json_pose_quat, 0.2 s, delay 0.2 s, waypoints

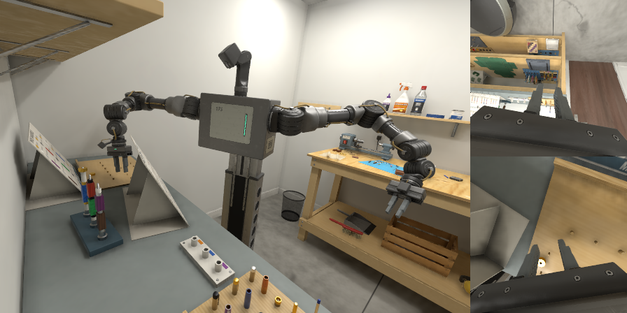R 345 -481 929, 7 17 -98, 20 -97 -16, 38. L 94 701 975, 59 -32 -74, 54 84 7, 22. Base. Camera 1010 447 1341, -87 -40 -28, -44 89 9
{"right": {"position": [0.345, -0.481, 0.929], "rotation": [0.083, -0.991, -0.099, -0.042], "gripper": 0.038}, "left": {"position": [0.094, 0.701, 0.975], "rotation": [0.351, 0.275, 0.892, -0.070], "gripper": 0.022}, "base": [0.000, 0.000, 0.000]}

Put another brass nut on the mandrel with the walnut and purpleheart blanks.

{"right": {"position": [0.288, -0.460, 0.913], "rotation": [0.005, -1.000, -0.013, 0.001]}, "left": {"position": [0.095, 0.702, 0.975]}, "base": [0.000, 0.000, 0.001]}
